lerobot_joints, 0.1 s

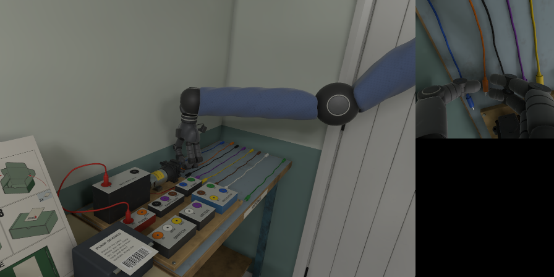R joints 45 2 12 43 63 -82 152, 953 -422 839, 3 0 -100, -71 71 -2, 15, tips 0 -19 158, 15 18 160, -15 18 160. Torso joints 933. Base. Camera 742 553 1304, 13 -94 -33, -98 -16 8
{"j1.pos": 45.4, "j2.pos": 2.2, "j3.pos": 12.2, "j4.pos": 43.3, "j5.pos": 62.8, "j6.pos": -82.4, "j7.pos": 152.0, "grip.pos": 10, "thumb_x.pos": 0.0, "thumb_y.pos": -19.5, "thumb_z.pos": 158.2, "index_x.pos": 15.2, "index_y.pos": 17.9, "index_z.pos": 159.9, "middle_x.pos": -15.2, "middle_y.pos": 18.0, "middle_z.pos": 159.8, "t1.pos": 933.3, "forward.pos": 0.0, "left.pos": 0.0, "turn_left.pos": 0.0}

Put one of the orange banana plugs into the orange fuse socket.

{"j1.pos": 47.8, "j2.pos": 2.1, "j3.pos": 13.2, "j4.pos": 38.7, "j5.pos": 65.3, "j6.pos": -80.8, "j7.pos": 151.1, "grip.pos": 10, "thumb_x.pos": 0.0, "thumb_y.pos": -19.8, "thumb_z.pos": 158.3, "index_x.pos": 15.2, "index_y.pos": 19.0, "index_z.pos": 159.7, "middle_x.pos": -15.2, "middle_y.pos": 18.1, "middle_z.pos": 159.6, "t1.pos": 932.4, "forward.pos": 0.0, "left.pos": 0.0, "turn_left.pos": 0.0}
